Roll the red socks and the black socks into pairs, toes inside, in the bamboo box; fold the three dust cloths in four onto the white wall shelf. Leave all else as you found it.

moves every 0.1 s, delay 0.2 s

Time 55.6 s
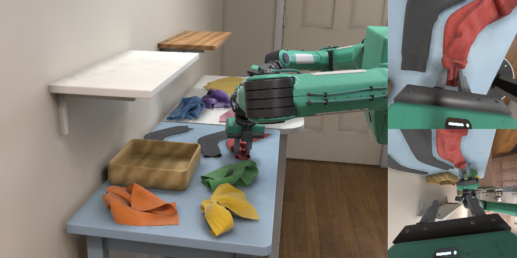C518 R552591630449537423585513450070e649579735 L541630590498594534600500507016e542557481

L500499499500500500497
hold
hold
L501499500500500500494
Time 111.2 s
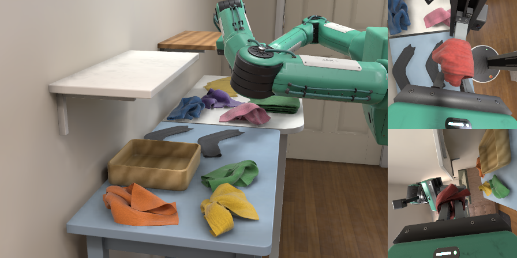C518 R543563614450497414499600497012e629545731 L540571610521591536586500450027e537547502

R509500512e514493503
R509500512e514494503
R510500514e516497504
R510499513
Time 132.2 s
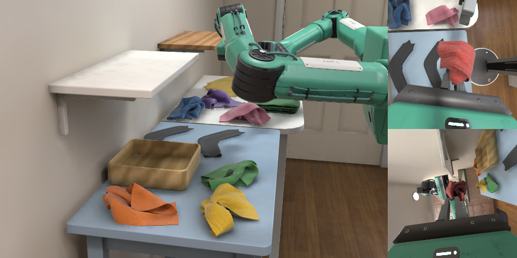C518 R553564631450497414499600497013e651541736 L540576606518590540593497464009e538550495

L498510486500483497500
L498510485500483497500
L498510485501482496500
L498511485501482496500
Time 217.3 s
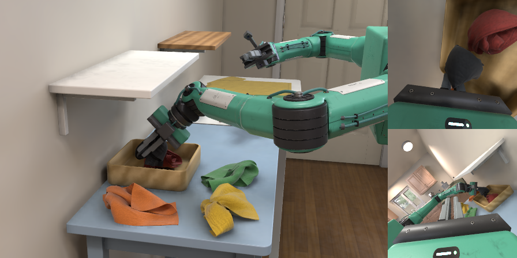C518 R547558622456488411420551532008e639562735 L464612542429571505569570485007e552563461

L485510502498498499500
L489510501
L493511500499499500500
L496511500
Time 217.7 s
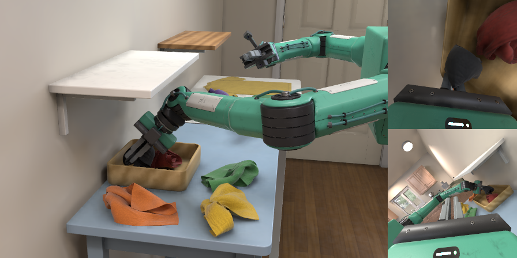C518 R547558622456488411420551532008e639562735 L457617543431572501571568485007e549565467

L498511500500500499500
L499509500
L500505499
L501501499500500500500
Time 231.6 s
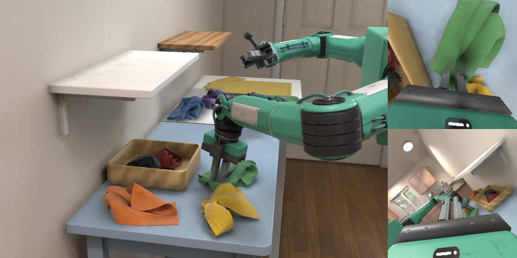C518 R547558622456488411420551532008e639563735 L519630535485598510580518442013e564562446

hold
L502494499500493499503
L502488499499487498506e496494504
L501486499499484498500e495492505
L501488499499483498503
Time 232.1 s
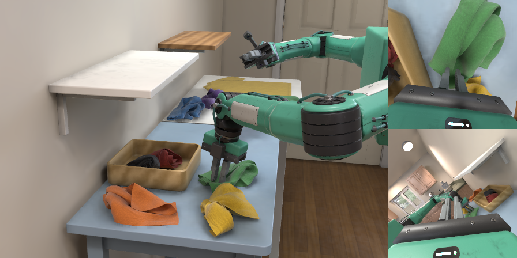C518 R547558622456488411420551532008e639562735 L519627535486599508585516450019e564561446

L501491499499482498500
L501493499500482498500
L501496498501481498500
L500498497501481498504
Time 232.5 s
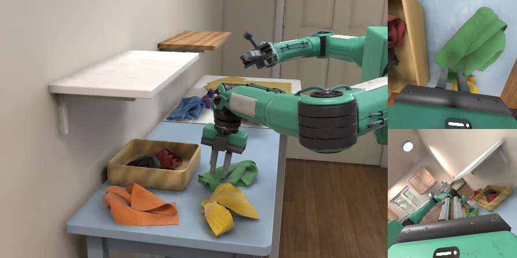C518 R547558622456488411420551532008e639563735 L519623535487599504595513473022e562559448

L499499495500481498500
L499499494500481498500
L498499493501481499500
L497499491501482499504e501498499
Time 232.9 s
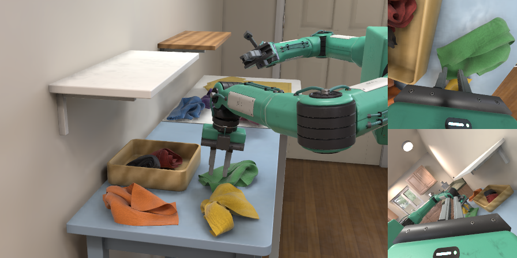C518 R547558622456488411420551532008e639563735 L519623533490599502599510501026e562560448

L497498490501482498500
L497498490501481498500
L498499491501481498500
L498499492501481498504
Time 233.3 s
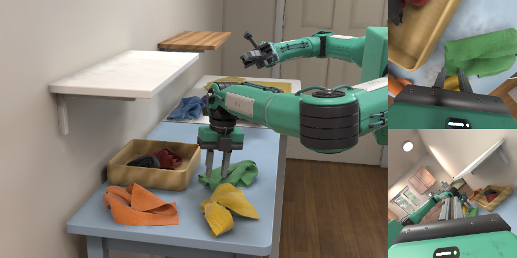C518 R547558622456488411420551532008e639563735 L517623529492600500594507532030e564559446

L498499493500482498500
L499500494500482498500
L500500495501481498500
L500501496501481498500
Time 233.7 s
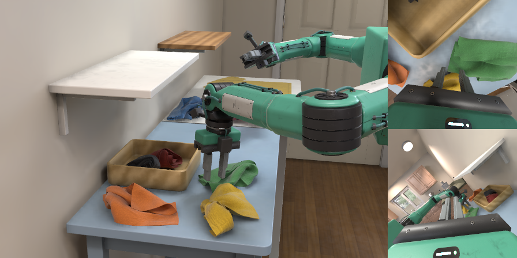C518 R547558622456488411420551532008e639563735 L516623526495600499584505553034e564560446

L501503497501481498500e499500501
L501504498500481499503
L501504498500481499500
L501505499501483498500
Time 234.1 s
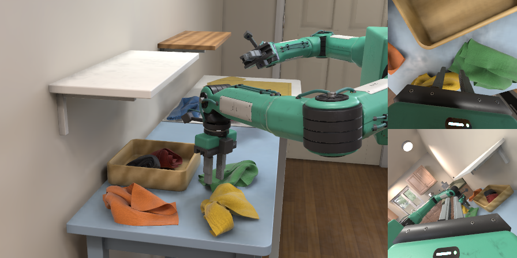C518 R547558622456488411420551532008e639563735 L516625525498600499563502577037e564560446

L501503499501489499500
hold
hold
hold
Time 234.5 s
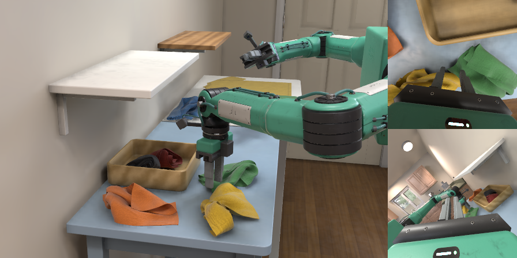C518 R547558622456488411420551532008e639563735 L516626525499600500552500585037e565561446

L500503500
L499507499500500500497
L499508499
L499507499
L500506500
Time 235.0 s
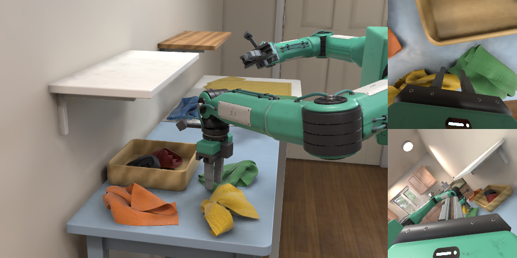C518 R547558622456488411420551532008e639563735 L515628524499600500552500585034e564562446

L501505500
L501504500
L501505500500500500493
hold
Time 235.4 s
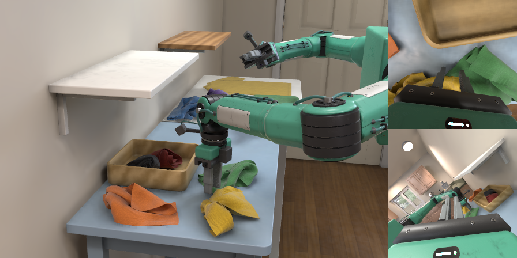C518 R547558622456488411420551532008e639563735 L515630524499600500553500585034e564563446

L501505499500500500485
hold
L500504498499500500492
hold
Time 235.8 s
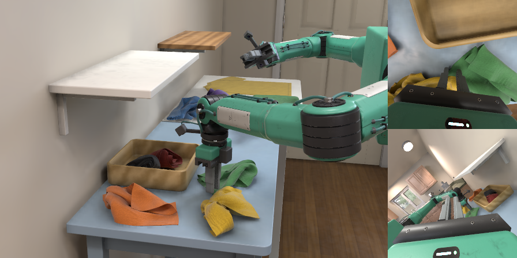C518 R547558622456488411420551532008e639563735 L515630525500600501553500585019e564563446

L500505498500500500494
L501504498500500501494
hold
hold
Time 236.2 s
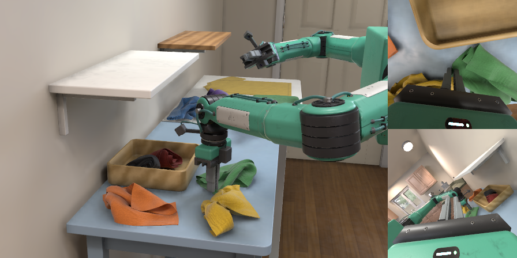C518 R547558622456488411420551532008e639563735 L515630525500600501553499585006e564563446

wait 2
L501500498499501500500
L501497498499502500500
L501493500500502500500e498494502
L501488501500503500495
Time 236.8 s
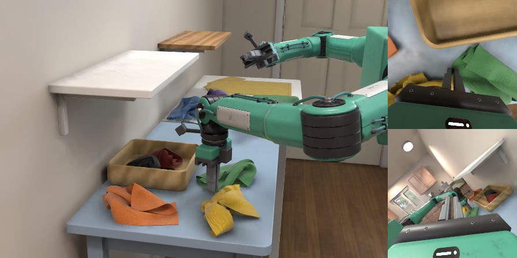C518 R547558622456488411420551532008e639563735 L515630525500600500554500584004e564563446

L502483503500507500500
L503482505500511500500
L504479507500513500500
L505477508500514500500
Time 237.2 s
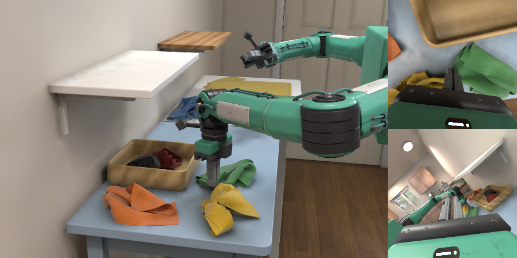C518 R547558622456488411420551532008e639562735 L516624526500600500562500578002e564560446

L505473510500514501500
L506472512500513500500
L507468514500514500500
L508470514500513500500
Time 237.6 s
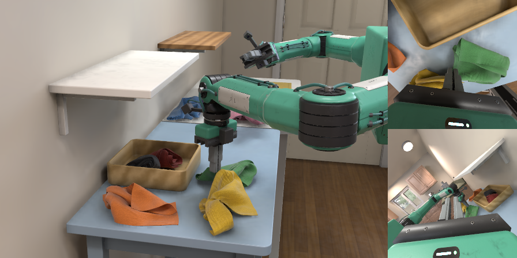C518 R547558622456488411420551532008e639562735 L517615529499600500575500567002e562557448

L505480509500508500500
L503493503
hold
hold
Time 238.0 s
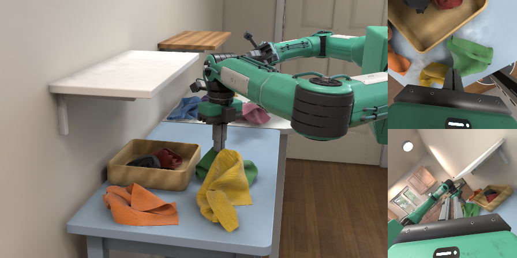C518 R547558622456488411420551532008e639562735 L519605534499600500584500555002e560554450

hold
hold
hold
hold
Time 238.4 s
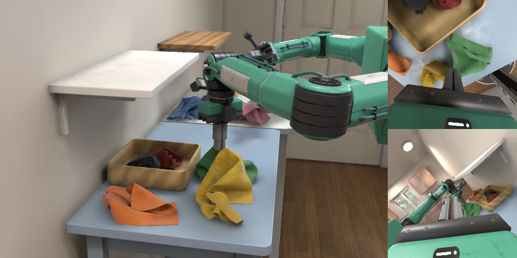C518 R547558622456488411420551532008e639562735 L520605534500600500584500555002e560554450

hold
L498510494e501502499
L495520489e504506495
L493526486e505508494
